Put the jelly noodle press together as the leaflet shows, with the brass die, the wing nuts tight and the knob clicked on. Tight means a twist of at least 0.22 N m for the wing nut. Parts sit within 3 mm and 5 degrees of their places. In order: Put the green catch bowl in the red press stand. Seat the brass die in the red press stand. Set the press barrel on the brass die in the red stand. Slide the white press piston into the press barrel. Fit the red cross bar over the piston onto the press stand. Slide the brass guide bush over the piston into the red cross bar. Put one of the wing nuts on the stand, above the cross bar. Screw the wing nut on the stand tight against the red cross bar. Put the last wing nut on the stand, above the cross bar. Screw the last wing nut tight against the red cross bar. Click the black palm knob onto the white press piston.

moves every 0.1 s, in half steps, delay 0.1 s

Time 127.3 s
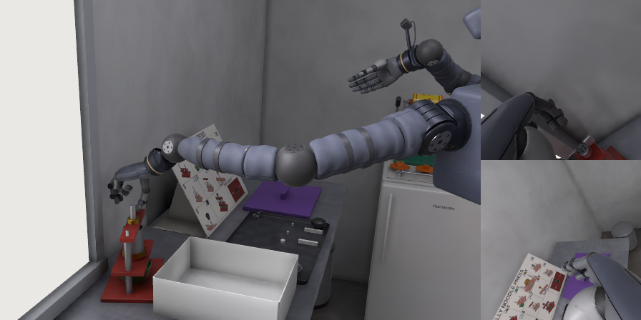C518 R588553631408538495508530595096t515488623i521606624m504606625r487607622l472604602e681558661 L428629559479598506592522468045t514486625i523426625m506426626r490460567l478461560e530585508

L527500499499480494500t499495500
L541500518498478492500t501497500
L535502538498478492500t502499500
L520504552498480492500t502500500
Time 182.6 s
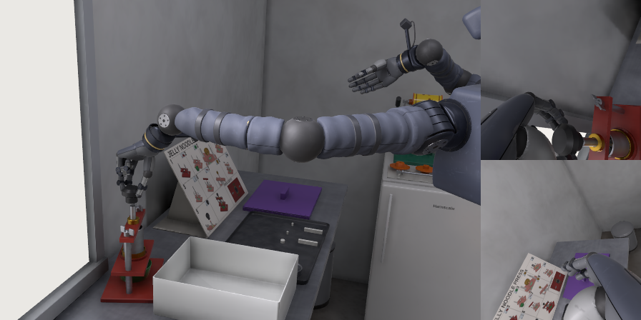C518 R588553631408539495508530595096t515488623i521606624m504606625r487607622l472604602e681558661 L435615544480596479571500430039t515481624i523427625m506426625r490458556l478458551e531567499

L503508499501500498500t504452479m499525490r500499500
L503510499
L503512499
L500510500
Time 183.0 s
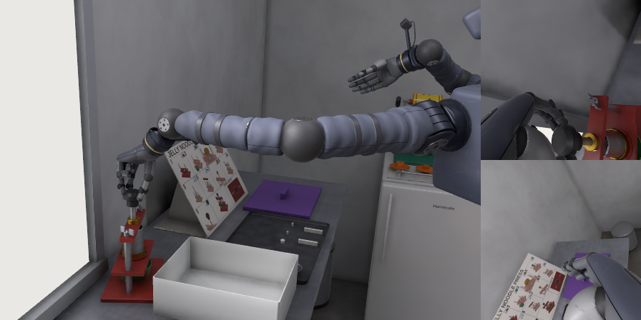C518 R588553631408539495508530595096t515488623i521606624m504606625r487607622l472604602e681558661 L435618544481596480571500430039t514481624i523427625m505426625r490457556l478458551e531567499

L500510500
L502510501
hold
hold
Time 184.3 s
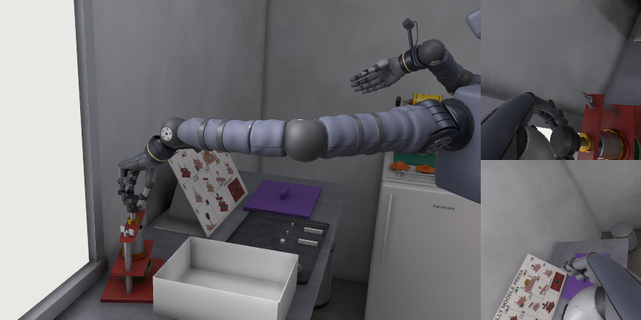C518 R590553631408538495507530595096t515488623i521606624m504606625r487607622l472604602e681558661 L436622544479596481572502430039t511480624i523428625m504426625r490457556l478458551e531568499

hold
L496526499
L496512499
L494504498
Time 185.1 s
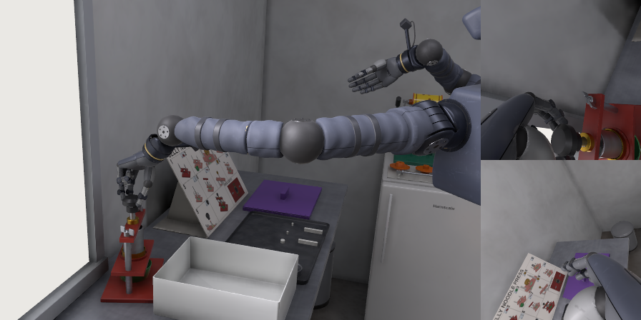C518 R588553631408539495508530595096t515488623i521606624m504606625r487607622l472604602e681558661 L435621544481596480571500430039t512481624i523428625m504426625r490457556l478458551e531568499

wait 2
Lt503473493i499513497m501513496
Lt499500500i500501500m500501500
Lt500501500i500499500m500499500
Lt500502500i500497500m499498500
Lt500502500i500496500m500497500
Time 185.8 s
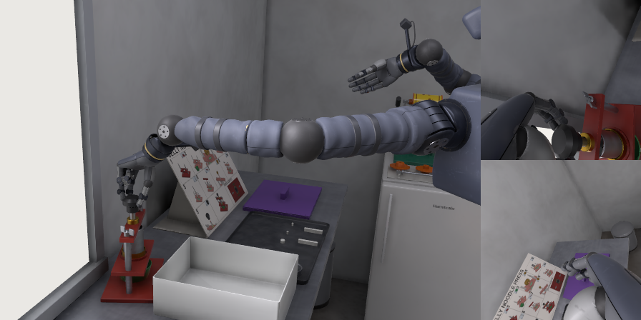C518 R588553631408539495508530595096t515488623i521606624m504606625r487607622l472604602e681558661 L435621544481596480571500430044t512483624i524426625m505424625r490457556l478458551e531568499

Lt501508499i500492500m500492500r500501502l500501501
Lt502509500i500490500m501489500r500500504l500501504
Lt502506500i500494500m501494500r500501505l500501503
Lt501502500i500498500m501500500r500501503l501501505
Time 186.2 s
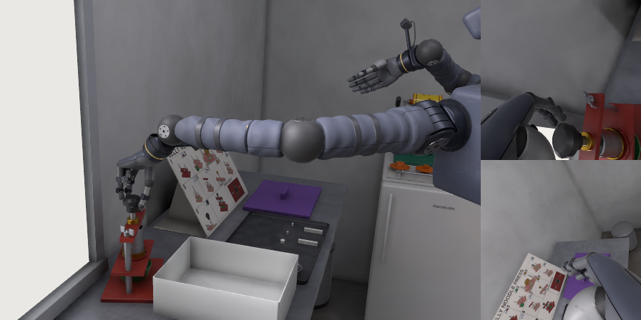C518 R588553631408539495508530595096t515488623i521606624m504606625r487607622l472604602e681558661 L435621544481596480571500430060t514491624i524417625m505415625r490457559l478459553e531568499

Lt501499500r500503504l500500503
L500486500m501502500l500500503
L500460500r500501503l500500502
L516436499504502505500r500500502
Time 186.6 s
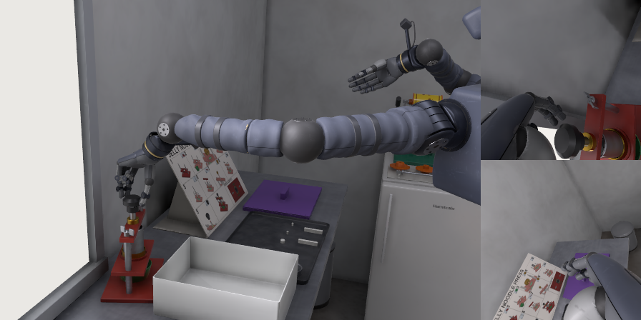C518 R588553631408539495508530595096t515488623i521606624m504606625r487607622l472604602e681558661 L435619544481596480571500430060t515491624i524416625m506416625r490460563l478460557e531568499

L546426497513506513500r500500502e539420432
L571428492521510519500r500500502l501500501e561398414
L583436489527510521500e575408415
L573452489524508519500l501501501
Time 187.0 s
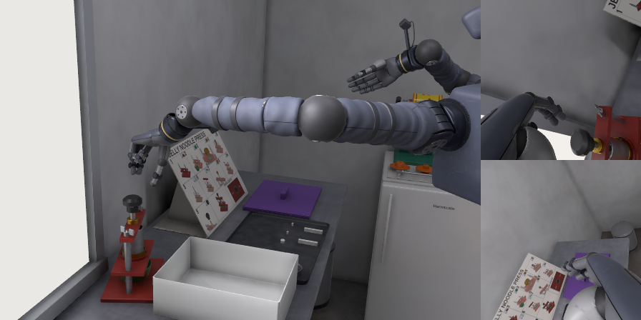C518 R588553631408539495508530595096t515488623i521606624m504606625r487607622l472604602e681558661 L445603543469595491567515427060t515491624i524416625m506416625r490460566l478460559e538554487

L549470495517506511500
L524486500508504506500
L506496502
hold
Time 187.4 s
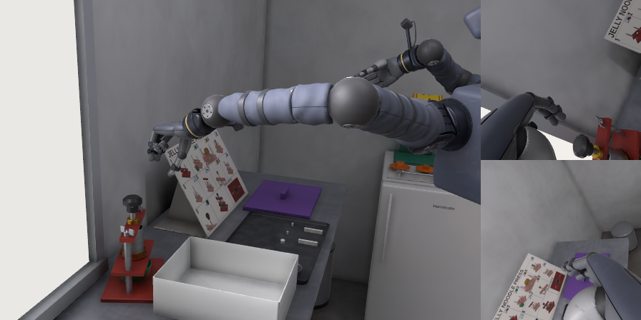C518 R588553631408538495508530595096t515488623i521606624m504606625r487607622l472604602e681558661 L454597542461592502562528427060t515491624i524416625m506416625r490460566l479461560e549544477

hold
hold
hold
hold
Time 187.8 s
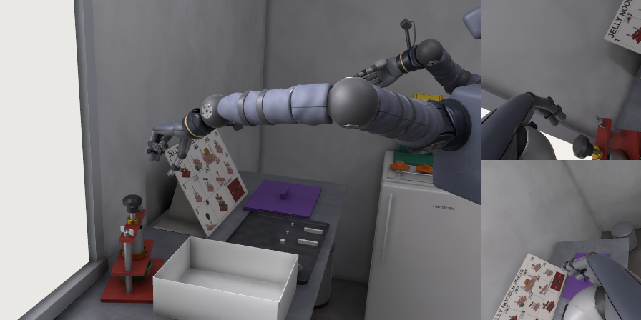C518 R588553631408539495508530595096t515488623i521606624m504606625r487607622l472604602e681558661 L454597542461592502562528427060t515491624i524416625m506416625r490460566l479461560e550544477

hold
hold
hold
hold
hold
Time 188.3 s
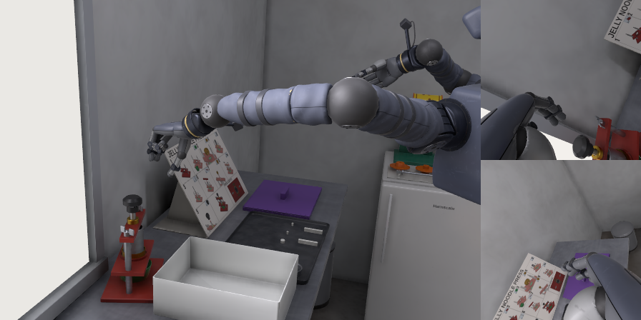C518 R588553631408539495508530595096t515488623i521606624m504606625r487607622l472604602e681558661 L454597542461592502562528427060t515491624i524416625m506416625r490460566l479461560e550544477

hold
hold
hold
hold
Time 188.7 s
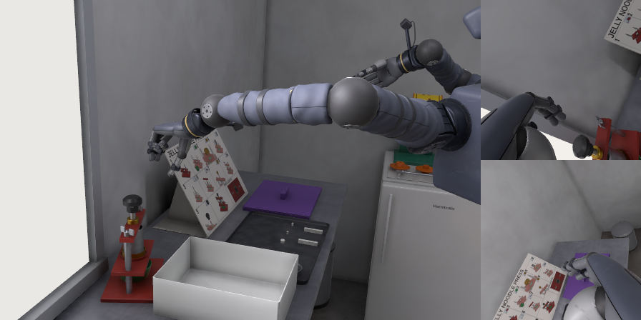C518 R588553631408539495508530595096t515488623i521606624m504606625r487607622l472604602e681558661 L454597542461592502562528427060t515491624i524416625m506416625r490460566l479461560e550544477

hold
hold
hold
hold
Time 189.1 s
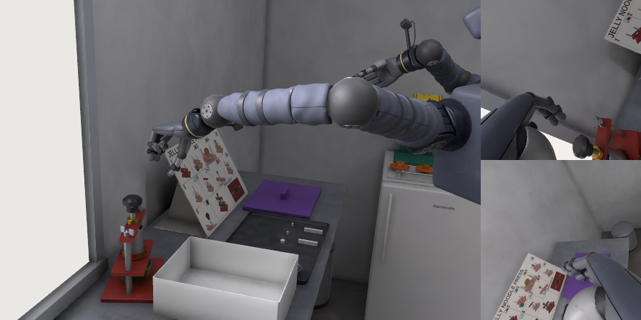C518 R588553631408539495508530595096t515488623i521606624m504606625r487607622l472604602e681558661 L454597542461592502562528427060t515491624i524416625m506416625r490460566l479461560e550544477

done
